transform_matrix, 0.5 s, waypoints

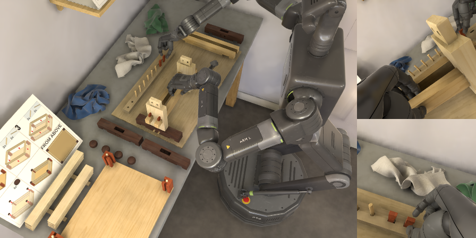R 638 -232 67, 11 33 -94, 94 -34 -1, 8, tips 15 30 125, 16 63 125, 6 43 74, -10 40 66, -21 39 60. L 492 29 135, 20 -3 -98, -94 26 -20, 15, tips 15 -31 124, 21 -61 125, 4 -62 125, -12 -62 121, -27 -57 108. Base. Camera 245 868 1223, 16 -53 -83, -97 -25 -3
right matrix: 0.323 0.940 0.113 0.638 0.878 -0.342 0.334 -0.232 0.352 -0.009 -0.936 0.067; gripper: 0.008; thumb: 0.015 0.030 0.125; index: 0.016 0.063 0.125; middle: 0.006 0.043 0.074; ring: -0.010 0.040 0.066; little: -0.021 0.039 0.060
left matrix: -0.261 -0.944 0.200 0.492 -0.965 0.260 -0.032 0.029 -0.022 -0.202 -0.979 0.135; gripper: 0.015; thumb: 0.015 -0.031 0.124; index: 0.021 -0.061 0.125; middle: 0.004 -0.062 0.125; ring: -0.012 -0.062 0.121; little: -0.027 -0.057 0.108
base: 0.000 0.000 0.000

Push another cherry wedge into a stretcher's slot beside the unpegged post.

right matrix: 0.334 0.936 0.115 0.638 0.876 -0.353 0.328 -0.232 0.347 -0.008 -0.938 0.066; gripper: 0.000; thumb: 0.015 0.038 0.125; index: 0.016 0.057 0.126; ring: -0.010 0.040 0.067; little: -0.021 0.040 0.060
left matrix: -0.260 -0.945 0.196 0.492 -0.966 0.257 -0.042 0.029 -0.011 -0.201 -0.980 0.134; gripper: 0.000; thumb: 0.017 -0.055 0.116; index: 0.020 -0.048 0.121; middle: 0.004 -0.056 0.123; ring: -0.012 -0.058 0.120; little: -0.027 -0.057 0.109
